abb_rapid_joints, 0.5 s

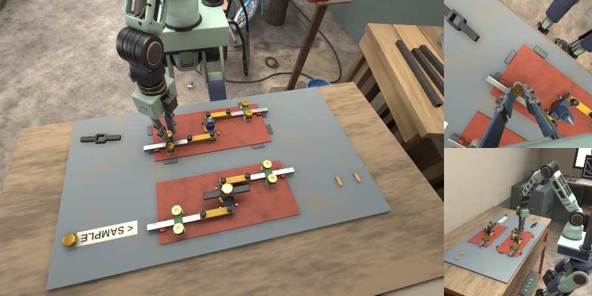R joints -14 33 -33 117 29 38 90, 448 -100 65, 0 0 -100, -78 62 0, 24. Torso joints 323. Base. Camera 863 -27 615, -51 12 -85, 20 98 2
MoveAbsJ [-13.6,33.3,-32.8,116.7,29.2,38.0,90.2], vmax, fine, tool0;
g_MoveTo 23.7;
Set_torso [322.7];
Set_base [0.0,0.0,0.0];

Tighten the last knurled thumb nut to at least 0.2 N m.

MoveAbsJ [-21.2,36.6,-42.7,116.7,38.4,41.1,125.4], vmax, fine, tool0;
g_MoveTo 8.0;
Set_base [0.0,0.1,0.0];
